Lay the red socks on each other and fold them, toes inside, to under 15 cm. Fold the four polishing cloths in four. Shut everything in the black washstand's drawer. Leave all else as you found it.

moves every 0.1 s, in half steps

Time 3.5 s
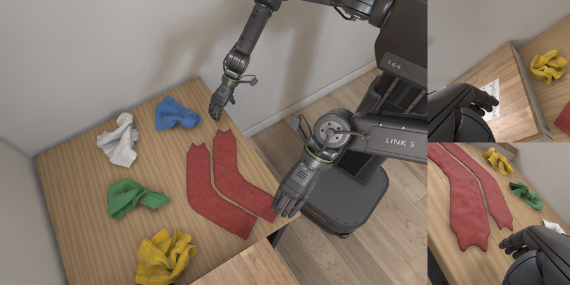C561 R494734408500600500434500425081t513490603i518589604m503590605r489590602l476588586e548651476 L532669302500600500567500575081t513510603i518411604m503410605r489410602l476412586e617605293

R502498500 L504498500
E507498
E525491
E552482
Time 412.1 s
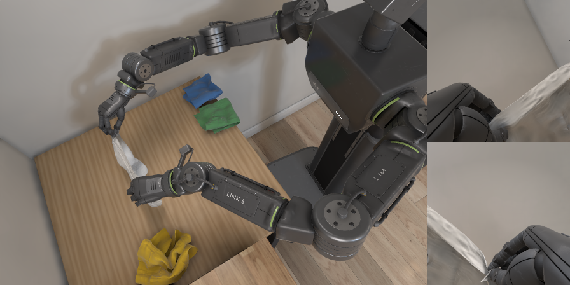C561 R414679355485586452432456442000t512540602i518546605m502547604r489542602l477543592e490673439 L439679311453587515587544522000t512462602i518451606m504453604r489457602l477455592e548640276

hold
hold
hold
hold
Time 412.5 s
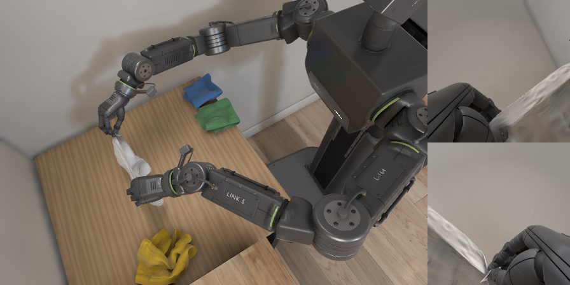C561 R414679355485586452432456442000t512540602i518546605m502547604r489542602l477543592e490673439 L439679311453587515587544522000t512462602i518451606m504453604r489457602l477455592e548640276

hold
hold
hold
hold
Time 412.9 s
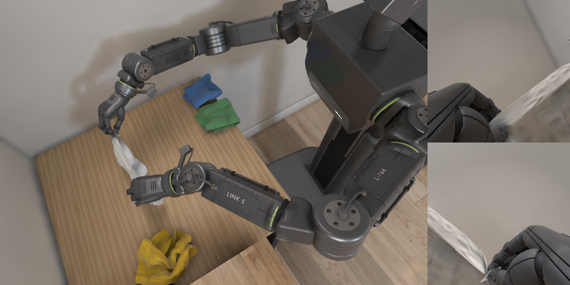C561 R414679355485586452432456442000t512540602i518546605m502547604r489542602l477543592e490673439 L439679311453587515587544522000t512462602i518451606m504453604r489457602l477455592e548640276

hold
hold
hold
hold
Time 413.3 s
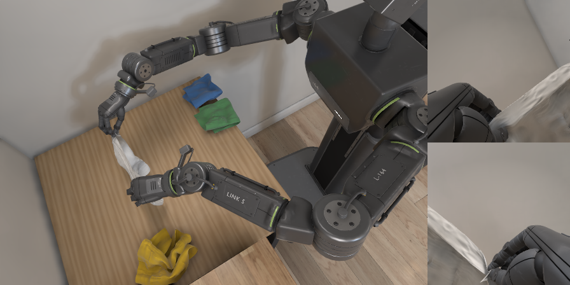C561 R414679355485586452432456442000t512540602i518546605m502547604r489542602l477543592e490673439 L439679311453587515587544522000t512462602i518451606m504453604r489457602l477455592e548640276

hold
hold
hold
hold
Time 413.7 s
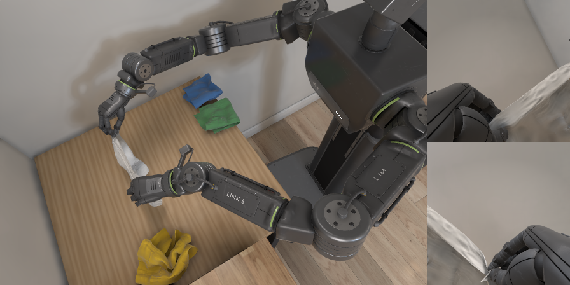C561 R414679355485586452432456442000t512540602i518546605m502547604r489542602l477543592e490673439 L439679311453587515587544522000t512462602i518451606m504453604r489457602l477455592e548640276

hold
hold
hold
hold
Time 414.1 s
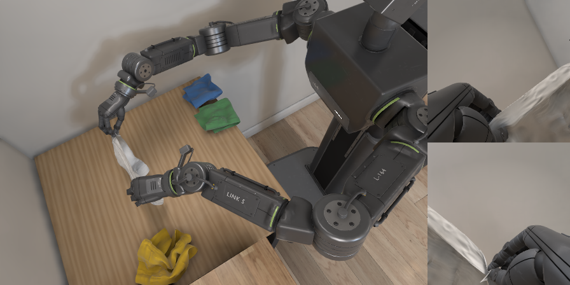C561 R414679355485586452432456442000t512540602i518546605m502547604r489542602l477543592e490673439 L439679311453587515587544522000t512462602i518451606m504453604r489457602l477455592e548640276

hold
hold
Re502516484
Re506534466
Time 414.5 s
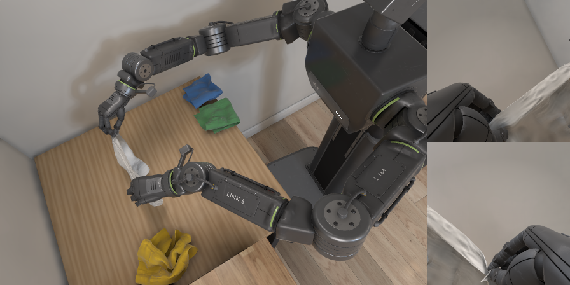C561 R414679356485586452432456442000t512540602i518546605m502547604r489542602l477543592e490673438 L439679311453587515587544522000t512462602i518451606m504453604r489457602l477455592e548640276

Re512548451
Re514552441
Re517550433
Re517546427
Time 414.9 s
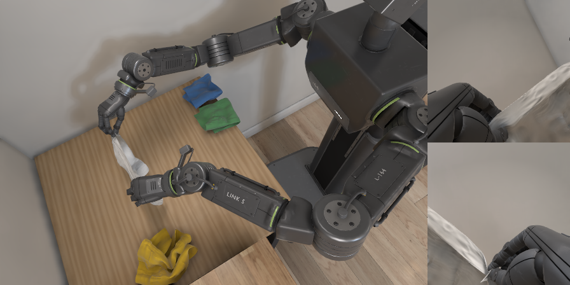C561 R415679355485586452432456442000t512540602i518546605m502547604r489542602l477543592e492681431 L439679311453587515587544522000t512462602i518451606m504453604r489457602l477455592e548640276

Re518538425
hold
hold
hold
